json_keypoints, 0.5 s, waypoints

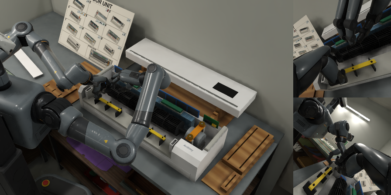R 362 -319 215, 0 58 -81, -8 81 58, 15, tips 16 31 123, 25 63 125, 6 62 124, -13 40 67. L 360 -239 144, -3 -13 -99, -100 9 2, 12, tips 17 -26 108, 26 -66 109, 6 -44 75, -13 -40 66. Base. Camera -554 -849 1165, 66 28 -69, 39 -92 0
{"right": {"points": [362.2, -389.0, 312.9, 363.1, -333.0, 205.3, 360.4, -305.0, 225.5], "thumb": [16.3, 31.3, 123.3], "index": [24.9, 62.5, 125.0], "middle": [5.6, 62.2, 124.3], "ring": [-13.1, 40.0, 66.5]}, "left": {"points": [364.0, -222.9, 262.9, 344.3, -237.2, 144.3, 376.4, -240.1, 143.7], "thumb": [17.0, -26.1, 107.9], "index": [25.7, -66.0, 108.8], "middle": [5.6, -43.7, 74.6], "ring": [-13.1, -40.2, 66.3]}, "base": [0.0, 0.0, 0.000]}

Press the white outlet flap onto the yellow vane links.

{"right": {"points": [364.0, -389.9, 305.9, 364.2, -332.8, 198.9, 361.2, -304.6, 219.7], "thumb": [16.3, 30.5, 123.7], "index": [24.5, 62.8, 124.8], "middle": [5.6, 62.8, 124.3], "ring": [-13.1, 40.0, 66.6]}, "left": {"points": [364.3, -223.1, 269.5, 344.6, -237.2, 150.8, 376.8, -240.2, 150.2], "thumb": [16.9, -26.0, 107.9], "index": [25.4, -66.1, 108.8], "middle": [5.6, -43.3, 74.2], "ring": [-13.2, -40.2, 66.4]}}
